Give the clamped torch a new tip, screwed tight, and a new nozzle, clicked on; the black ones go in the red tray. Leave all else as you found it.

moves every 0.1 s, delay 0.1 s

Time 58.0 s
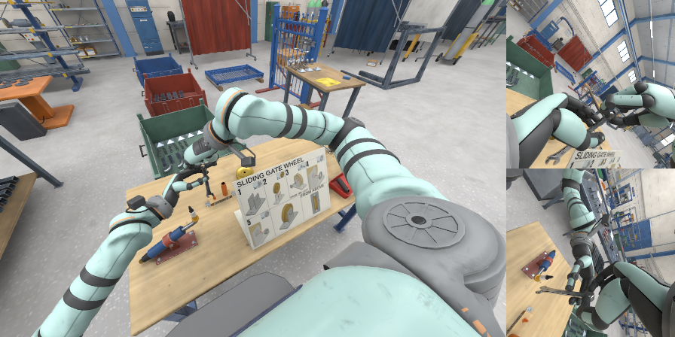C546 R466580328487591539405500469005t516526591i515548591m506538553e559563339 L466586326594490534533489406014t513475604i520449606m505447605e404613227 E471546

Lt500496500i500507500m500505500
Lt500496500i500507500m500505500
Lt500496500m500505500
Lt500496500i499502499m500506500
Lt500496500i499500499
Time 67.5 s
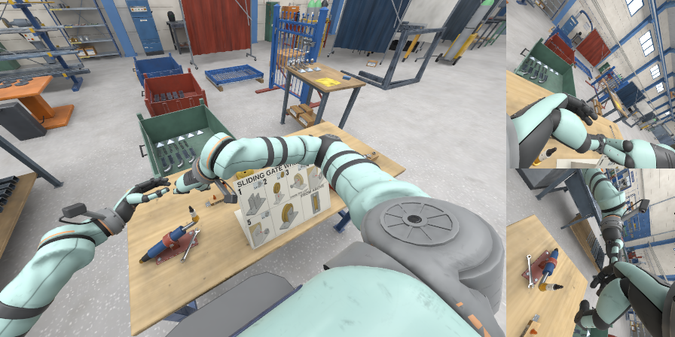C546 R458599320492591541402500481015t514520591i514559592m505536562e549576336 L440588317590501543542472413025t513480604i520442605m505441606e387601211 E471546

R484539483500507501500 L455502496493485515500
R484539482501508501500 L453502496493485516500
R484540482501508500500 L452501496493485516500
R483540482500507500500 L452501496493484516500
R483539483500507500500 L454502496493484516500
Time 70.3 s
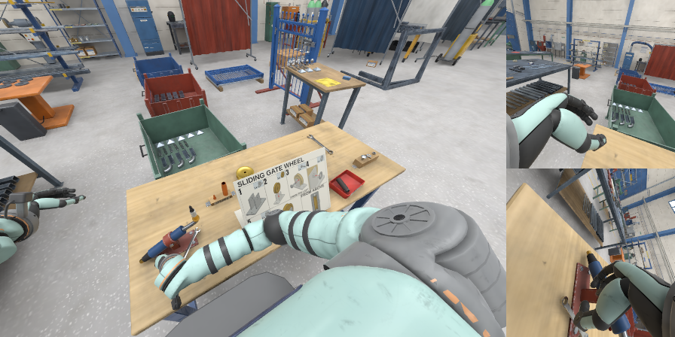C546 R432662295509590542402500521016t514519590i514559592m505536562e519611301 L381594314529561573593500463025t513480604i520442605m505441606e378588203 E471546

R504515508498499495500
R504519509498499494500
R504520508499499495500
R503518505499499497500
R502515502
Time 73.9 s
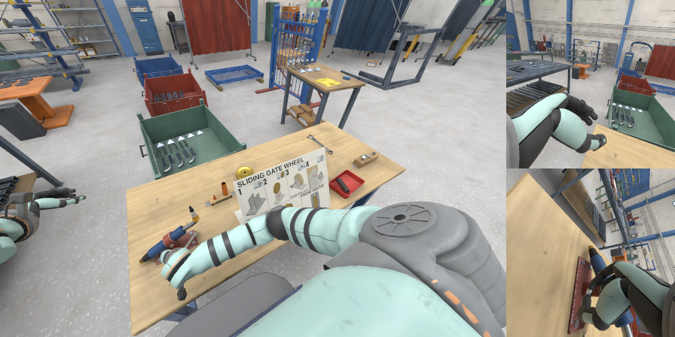C546 R434662298509591541402501519004t515526590i516548592m505537553e521610304 L381594314529561573593500463025t513480604i520442605m505441606e377588203 E471546

R501466493e498499500
R503465490e498500498
R505464488e497502496
R508465486e497504493
R509468486e497505491
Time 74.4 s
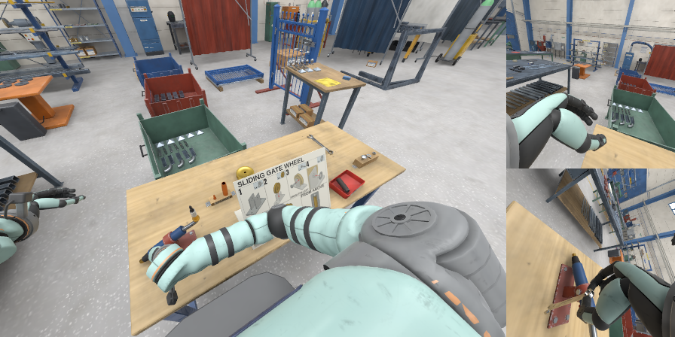C546 R435643294508591541402500519004t515526590i516548592m505537553e521610304 L381594314529561573593500463025t513480604i520442605m505441606e378588203 E471546

R507473488e496504490
R505481491e496503492
R504490495
hold
hold
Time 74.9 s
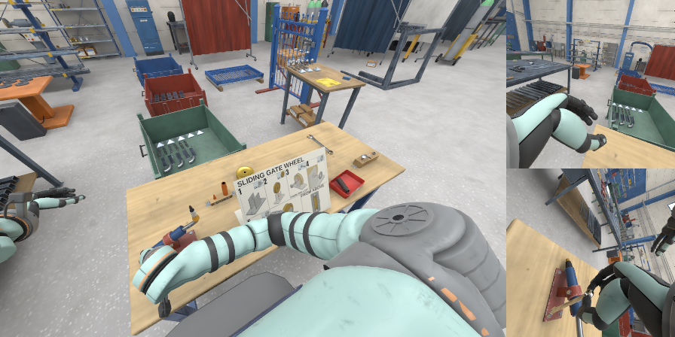C546 R438631289508591541402500519004t515526590i516548592m505537553e519612300 L381594314529561573593500463025t513480604i520442605m505441606e378588203 E471546

hold
R501498499
hold
hold
R502484500 L507500498502503498500
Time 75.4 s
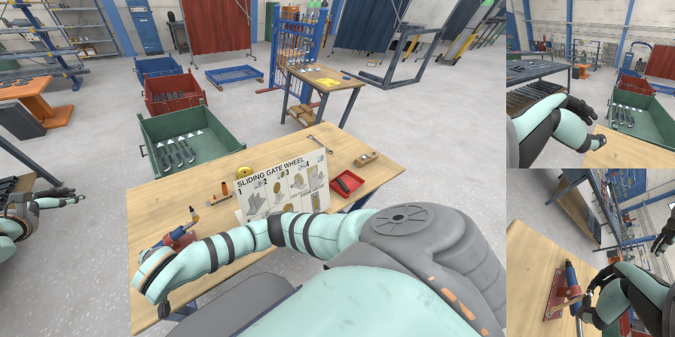C546 R437631289509591541402500519004t515526590i516548592m505537553e519612300 L381594314529561573593500463025t513480604i520442605m505441606e378588203 E471546

R502468501499499500500 L514501496504507495500
R501458501e486491500 L518502495506511494500
R501451501499499500500e480481510 L521503494507513493500
R501448502499498500500e477475515 L522503494507513492500
R500448502499498500500e475472516 L522504495508514492500
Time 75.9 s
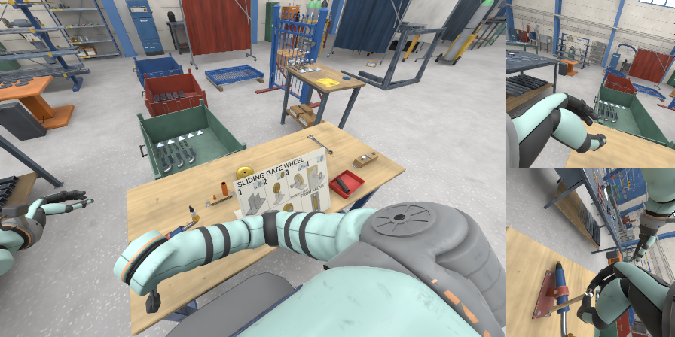C546 R437614289508591540402501518004t515526590i516548592m505537553e513608301 L388595313545552572586496449025t513480604i520442605m505441606e379589197 E471546

R500447502499499500500e475466518 L523504495508514492500
R501448502499499500500e478456524 L523503495507514492500
R501448502499498500500e483442534 L523503495507514492500
R501449503498497499500e489432537 L524503495508514492500
R501454504497497499500e496437530 L523503496507513492500
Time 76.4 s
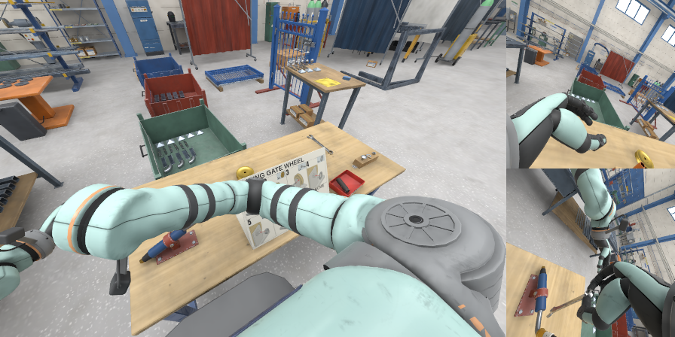C546 R437585291506592538401500514004t515526590i516548592m505537553e501585314 L401598310570533563569493428025t513480604i520442605m505441606e378585192 E471546

R501460504496497500500e501448521 L521502498506511494500e479447519
R501465506496496500500e504461515 L517502496506509494500e481442527
R500472509495494500500e506477510 L517502494506511493500e488460526
R499480512493492500500e508492507 L521502494507513492500e495485522
R497489515492490499500e509505506 L524503495507514492500
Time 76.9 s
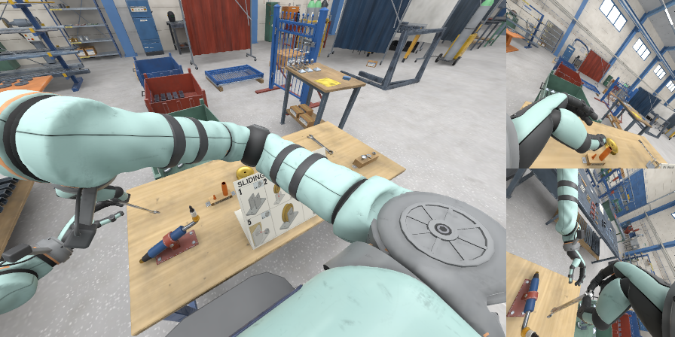C546 R436565294504595532400502506004t515526590i516548592m505537553e502559325 L412599307585515550551495414025t513480604i520442605m505441606e370563201 E471546

R496496516491489499500e510511505 L522502496506512494500
R496499518490488500500e511514505 L516502496504509495500
R497503518491488501500e508517502 L511501497503506497500
R498512515492490500500e508519501
R498523512493491500500e509521500 L503498499500501499500
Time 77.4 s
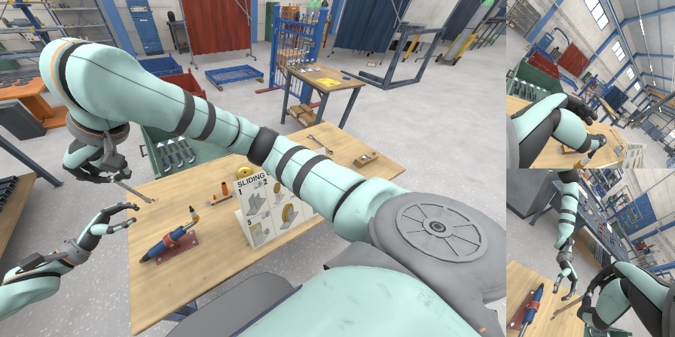C546 R433563302500599515401502484004t515526590i516548592m505537553e507564328 L421601304594501533533500406025t513480604i520442605m505441606e370565209 E471546

R498536510494493500500e510533495
R500545507495494500500e513534495 L502499500
R500547505496495500500e514531495
R501542504498497500500e510530491
R501532502499498500500e507522492
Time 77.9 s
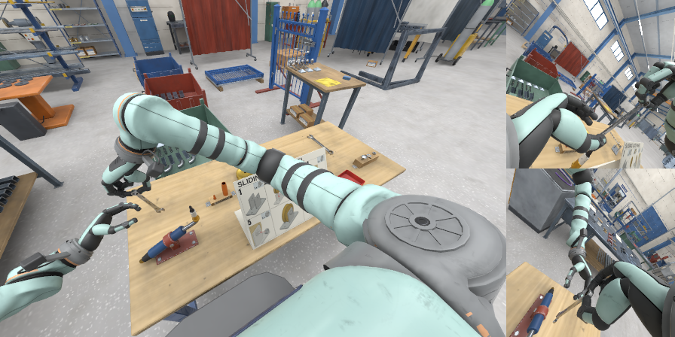C546 R431584308499600504404500471004t515526590i516548592m505537553e513579326 L421601304595500532532499405025t513480604i520442605m505441606e370565209 E471546

R501520500499499500500e507509498
R502508500e505500503
R502501500e503497504
Re501497502
hold
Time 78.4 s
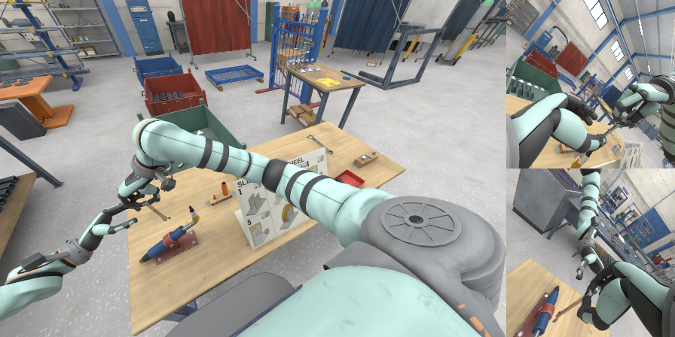C546 R431595308499600502405500469004t515526590i516548592m505537553e517585325 L421601304595500532532499405025t513480604i520442605m505441606e370565209 E471546

hold
R502499499
hold
hold
L505498502506500501500
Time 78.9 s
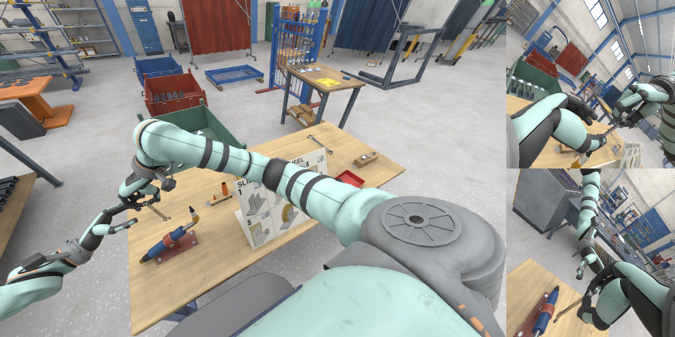C546 R431595308499600502405500469004t515526590i516548592m505537553e517585325 L421601305595500532532499405025t513480604i520442605m505441606e370565209 E471546

L510498504510500501500
L513498505510500500500
L514498506509501500500
L516498505506501500500
L516498504
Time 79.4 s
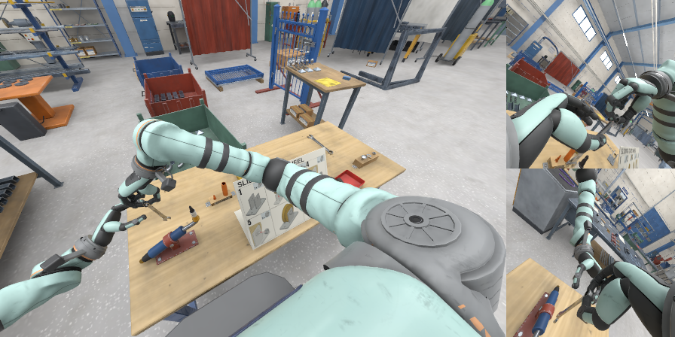C546 R431595308500600502405500469004t515526590i516548592m505537553e517585325 L427601307595495531531515406025t513480604i520442605m505441606e372573212 E471546

L511498502
L506498500
L503498500
hold
hold
Lt500497500i500503500m500503500
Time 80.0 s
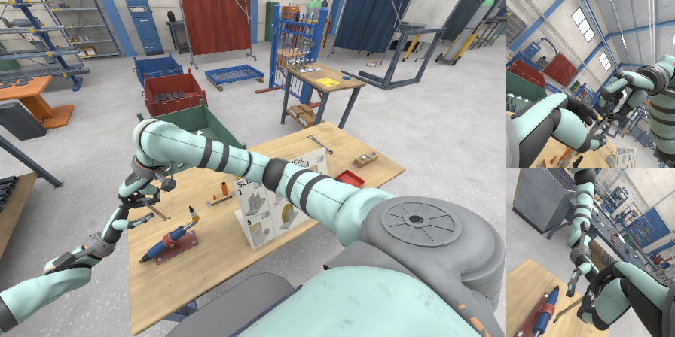C546 R431595308499600502405500469004t515526590i516548592m505537553e517585325 L430601308595495531531515406025t513480604i520442605m505441606e373576214 E471546

Lt500495500i500505500m500505500
Lm500506500
Lt500496500i500505500m500506500
Lt500496500i500505500m500506500
Lt500496500i500505500m500506500
Lt499496500i500505500m500506500
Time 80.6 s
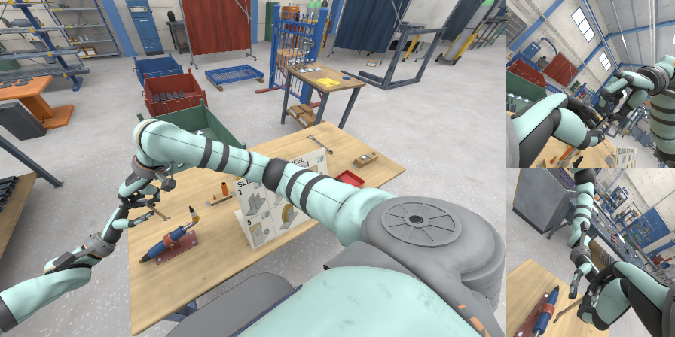C546 R431595308499600502405500469004t515526590i516548592m505537553e517585325 L430601308595495531531515406012t513474605i520449605m505449606e373576214 E471546

Lt499496500i500505500m500506500
Lt500495500i500505500m500505499
Lt500495500i500505500
Lt501494498i499503499m500503498
Lt502482492i498509496m499509495
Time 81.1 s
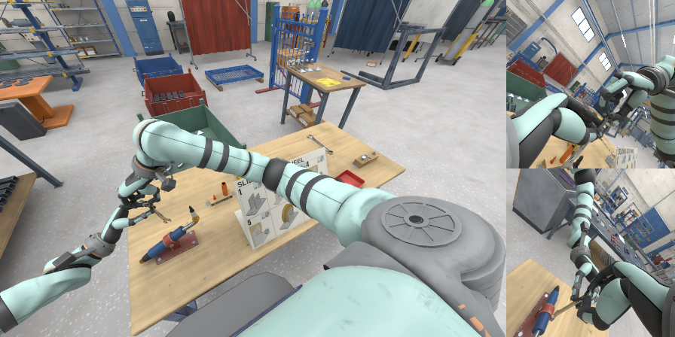C546 R431595308499600502405500469004t515526590i516548592m505537553e517585325 L430601308595495531531515406001t513469605i520455606m505456606e373576214 E471546

Lt504471484i496514492m499515491
Lt504469482i496516491m499516490
Lt504469482m499516490
R501499500500499500500
hold
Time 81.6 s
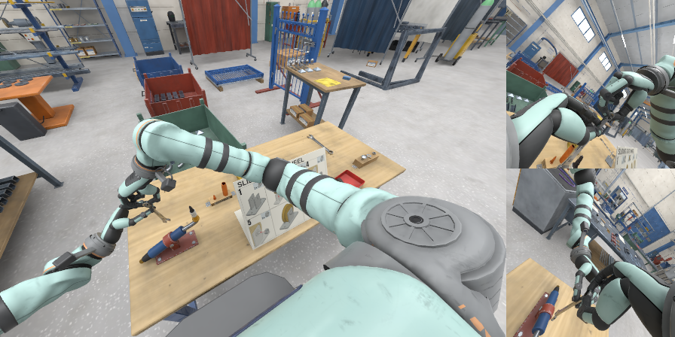C546 R431595308499600502405500469004t515526590i516548592m505537553e517585325 L430601308595495531531515406000t513467604i519456605m505457605e373576214 E471546

R502498499 Li497516492
hold
Rt502507497i501494496
Rt500502499i500498499
R502497499t500499500i500501500
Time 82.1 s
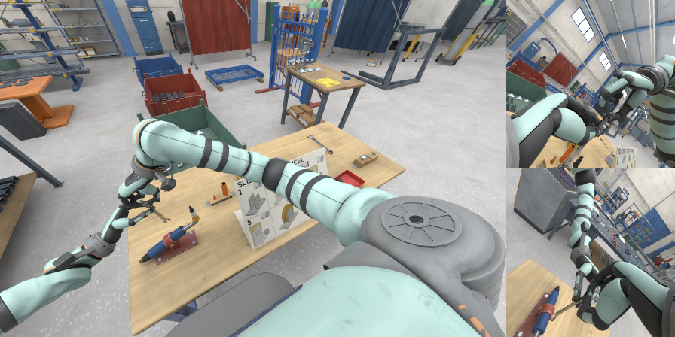C546 R431595308500600502405500468004t515526590i516548592m505537553e517584325 L430601308595495531531515406000t513466604i519456605m505457605e373576213 E471546

Rt499499500i500501500
R502497500t499498500i500501500
R501497500t500497500i500502500
R501496499t499494500i499507499m500500501
R502494499t499493501i499510499m500499505
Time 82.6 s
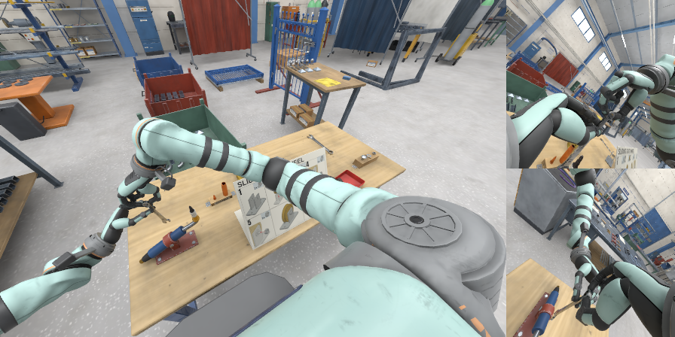C546 R431594308500600502405500468008t515524590i516551592m505537553e517584325 L430601308595495531531515406000t513466604i520456605m505457605e373576214 E471546

R502492500t499496500m500499506
R502489499t500499500i499504500m500499506
R502487499t500501500m500500505
R502486499t500501500
R502488499
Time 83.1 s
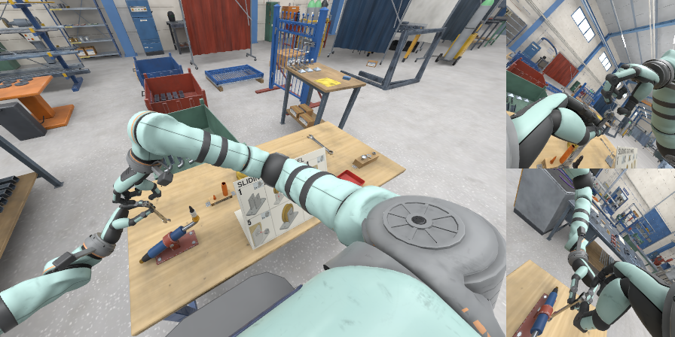C546 R431590308500600502405500468017t514518591i514560592m505536560e516581327 L430601308595495531531515406000t513466604i520456605m505457605e373576214 E471546

R502492499
R502495500
R502497500
hold
hold
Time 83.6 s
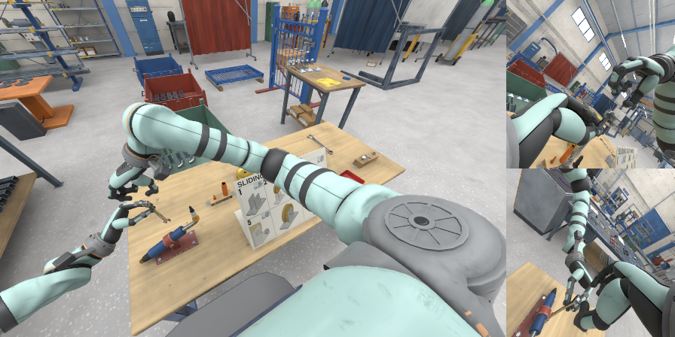C546 R431587308500600502405500468017t514519591i514560592m505536562e515578328 L430601308595495531531515406000t513466604i520456605m505457605e373576214 E471546

R502485500500501501500 L498501508498498502500
R504473501499502501500 L495504517495495505500
R507478505498504502500 L492507526493493508500
R511489509497508503500e510503504 L490509533491492510500
R516497515495512504500 L488510538489491511500
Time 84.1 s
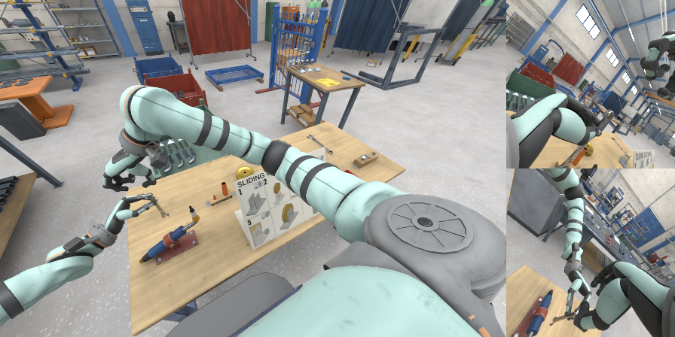C546 R433579310497600500404497473017t514519591i514560592m505536562e516573330 L427604318592506538537511408000t513466604i520456605m505457605e373576217 E471546

R520502520493515506500 L487511541487490511500
R524504524492519507500 L487509539485489509500
R527506526491521508500 L487508534484489506500
R528506526490521509500e536527495 L486507528483489503500
R528506526490522509500e534527492 L487505525483489502500
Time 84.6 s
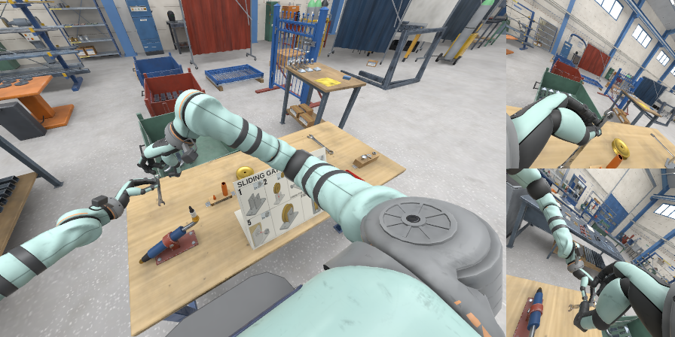C546 R444581322482598488402483509017t514519591i514560592m505536562e532583331 L418611338582531548553493415000t513466604i520456605m505457605e376578228 E471546

R527506526491522508500e533523491 L489504522482490501500
R526506526491522508500e531521489 L491503519482491499500
R526506526491522508500e528520486 L496502515482494497500
R527507526491522508500e526519485 L501502510481495496500
R527506526491522508500e524518484 L505500506481496495500
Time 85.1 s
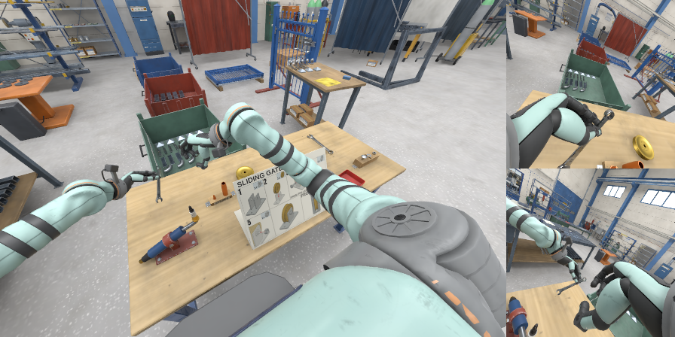C546 R458584337460590483419474552017t514519591i514560592m505536562e550596325 L413614349576546546563464431000t513466604i520456605m505457605e380576240 E471546

R527506525490521508500e520517483 L508499503482498493500
R526506524491522508500e517516482 L511498502483499491500
R526507524491522508500e514516482 L513497503484499490500
R525507525491522508500e511515482 L518494503487500487500t503470483
R525506525491522508500e507513483 L522492504489501484500
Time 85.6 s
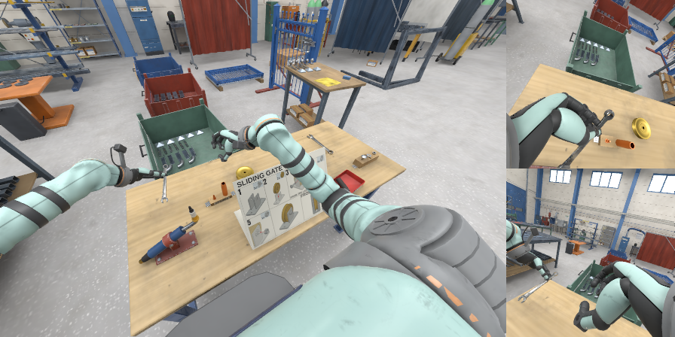C546 R472588352440579488453476585017t514519591i514560592m505536562e562606316 L419614352582545534557434450000t513466604i520456605m505457605e384569251 E471546

R525506524491522508500 L523491504491501483500
R525506524491522508500 L523491503492500483500
R525506524491522508500 L522492502493500484500
R523506523491521508500 L519496501494500487500
R520505520492519507500 L515507498496500490500
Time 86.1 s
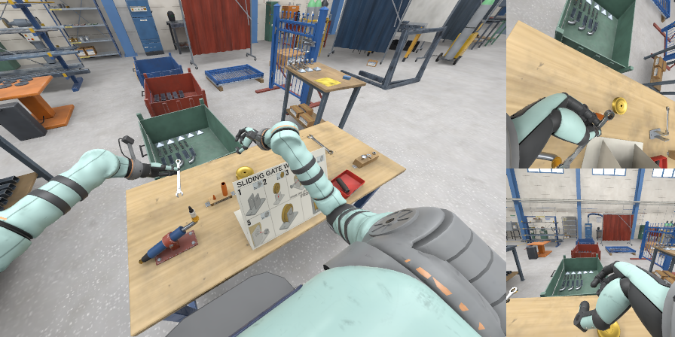C546 R486592367426567503495490599017t514519591i514560592m505536562e565612307 L432610354594522527532413463000t512466604i520456605m505457605e391572258 E471546

R516504516494516505500 L512516495498500494500
R511502511496512504500 L507520492499500497500
R507501507497508503500 L504519492
R504500503498504501500 L502511495
L501503497
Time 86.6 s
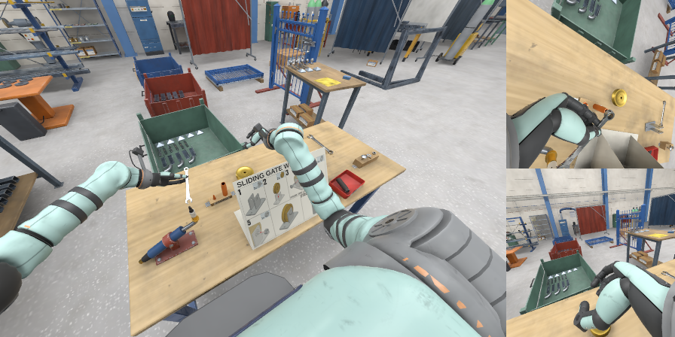C546 R493595375422561515519500598017t514519591i514560592m505536562e563615303 L437619352595515526524409466000t512466604i520456605m505457605e394579258 E471546

L500500498
hold
hold
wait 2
R499498498 L499498498
hold
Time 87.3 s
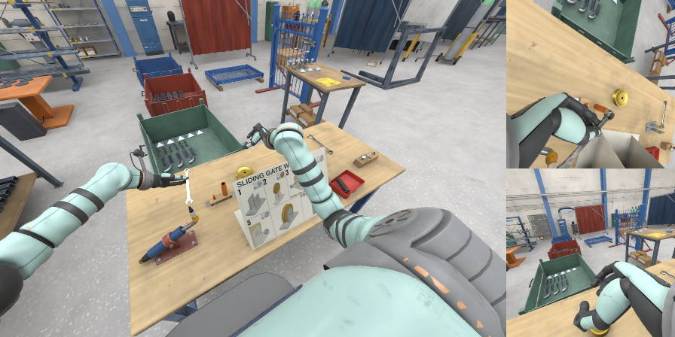C546 R493594375423562515519500598017t514519591i514560592m505536562e563615304 L437620351595516526524409466000t512466604i520456605m505457605e394579258 E471546

R499498498
L500499498
hold
L500498498
L501499495499500500500
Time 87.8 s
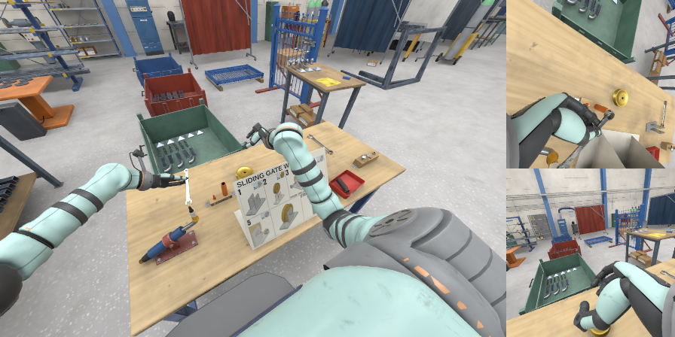C546 R493594375423562515519500598017t514519591i514560592m505536562e562615304 L436620351595516526524409466000t512466604i520456605m505457605e394579257 E471546

L503501491497500500500
L504501489
L504499490499501500500
L503498492
L503499493
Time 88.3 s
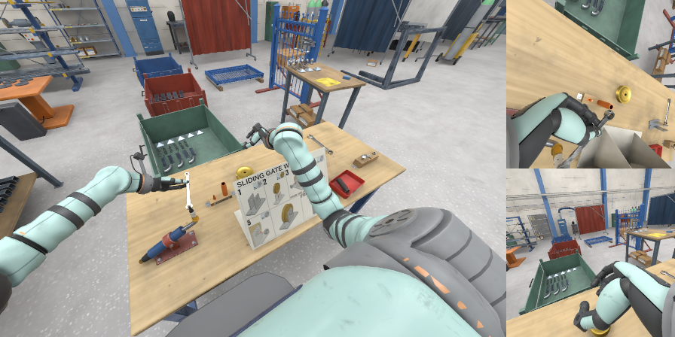C546 R493594375423562515519500598017t514519591i514560592m505536562e562615304 L438621347595517525524408468000t512466604i520456605m505457605e392579255 E471546

L504499493i496515492m498517489
L503498493
L502498495
L501499497i495513494
L501499497
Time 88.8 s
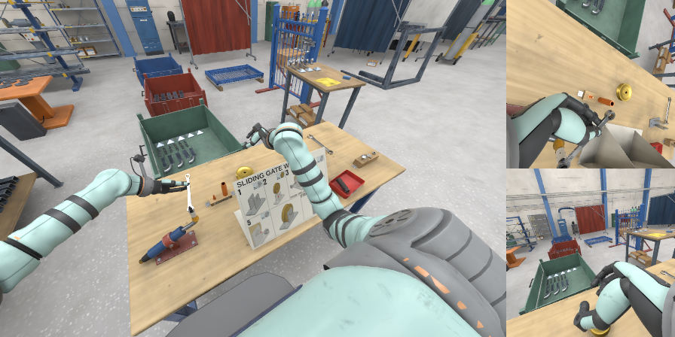C546 R493594375423562515519500598017t514519591i514560592m505536562e562615304 L439621345595517525524408468000t513466604i522457605m505457605e390579253 E471546

hold
Lt503470483i493511494
hold
Li494513493
Li496515492
hold
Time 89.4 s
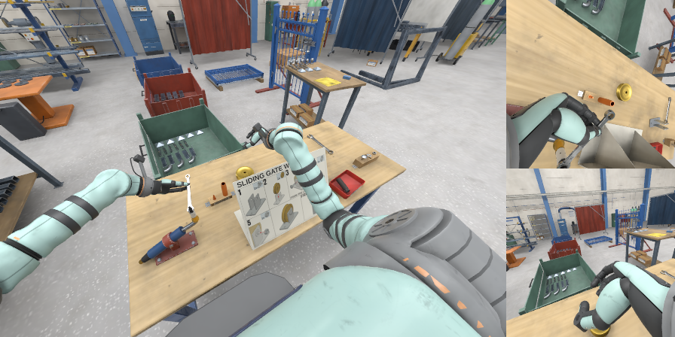C546 R493594375423562515519500598017t514519591i514560592m505536562e562615303 L440621344595516525524408468000t513466604i519456605m505457605e390579252 E471546

L500498497500499500500
L499498496500497500500
L497499495500495500500
L496499495500493500500
L495499495500492500500
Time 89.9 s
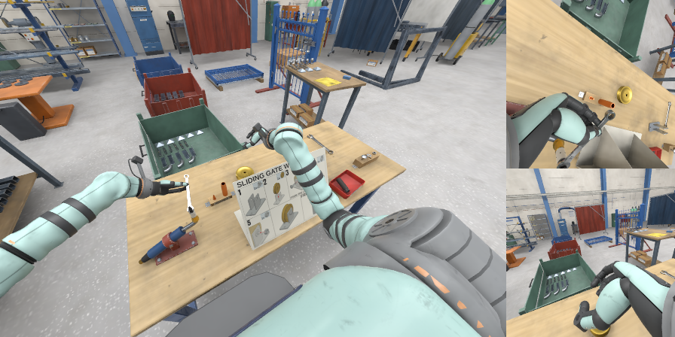C546 R493594375423562515519500598017t514519591i514560592m505536562e562615303 L438621344594517531526408470000t513466604i520456605m505457605e389579251 E471546

L495498494500492500500
L493498493500492500500
L492499492500492500500
L491499491500491500500
L491498491500490500500
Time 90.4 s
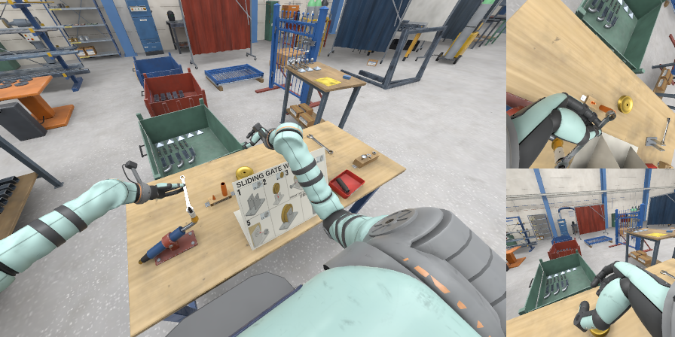C546 R493595375423561515519500598017t514519591i514560592m505536562e562615303 L436621343588517545531408474000t513466604i520457605m505457605e384577246 E471546

L492498491500489500500i496514493
L492499490500489500500
L493499490500489500500
L494499490500488500500
L495498489500488500500
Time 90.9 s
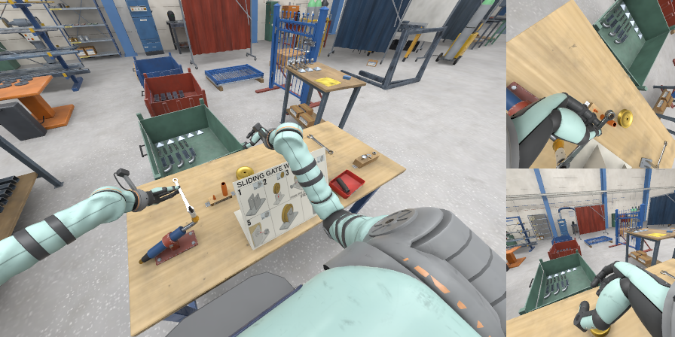C546 R493594375423562515519500598017t514519591i514560592m505536562e562615303 L432621340576517562536408481000t513466604i519456605m505457605e380574242 E471546

L499498489500488499500e503529482
L500498490500488499500e521567473
L498498489500488500500e540583471
L495498488500487500500e549573476
L496499489500488500500e549554484
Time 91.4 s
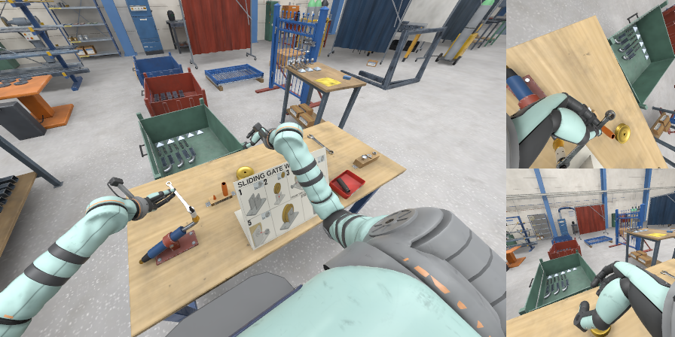C546 R493594375423562515519500598017t514519591i514560592m505536562e563615303 L429620336561517578539408490000t513466604i519456605m505457605e389597231 E471546

L498499492501490500500e541537491
L499500495500493500500e530523495
L500500497500496500500e518513498
Le508505499
hold
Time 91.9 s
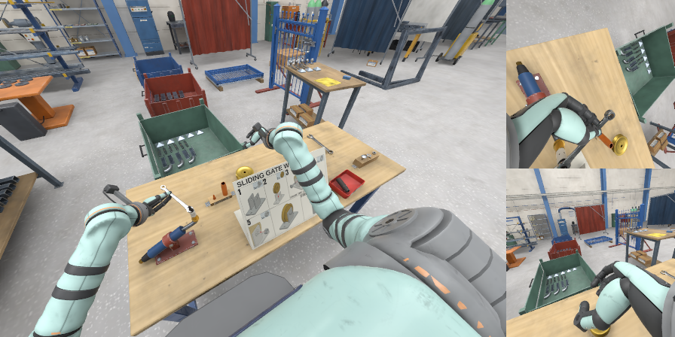C546 R493594375423562515519500598017t514519591i514560592m505536562e562615304 L427620334550517585540409495000t513466604i519456605m505457605e406615226 E471546

hold
hold
Rt500500501i500501502m500500501 Lt502471483
Rt500496506i500507508m500501510
Rt500485513i501518513m499510528
Rt501475511i504523510m499535539
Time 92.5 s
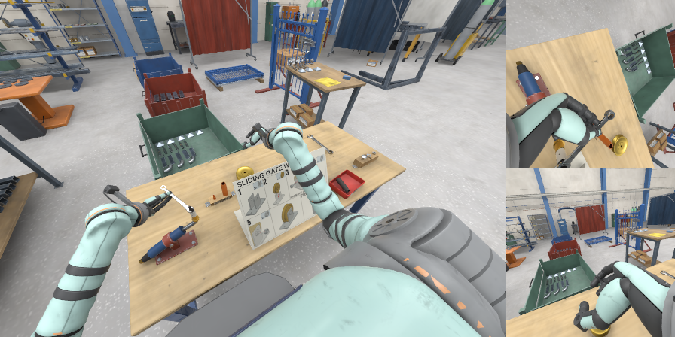C546 R493594375423562515519500598019t514518592i514563595m505536565e562615304 L427620334550517585540409495000t513466604i519456605m505457605e407615226 E471546

Rt500477506i505520504m500547531
Rt498484501i505510500m501542515
Ri503504499m501525502
hold
Rt500499500
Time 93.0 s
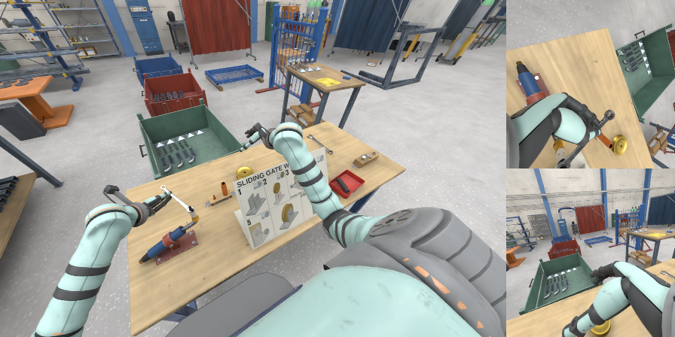C546 R493594375423562515519500598081t513490603i520589604m505586606e562615304 L427620334550517585540409495000t513466604i519456605m505457605e407615226 E471546

hold
hold
R496500494501497498500t500510501i500496500m500494500 L501499501500503499500e501500503
R491502489502494495500t500512501i500491500m500488500 L500499503500505499500e503500505
R487504485502490492500t500512501i500491499m500487500 L494498504500503500500e504501506
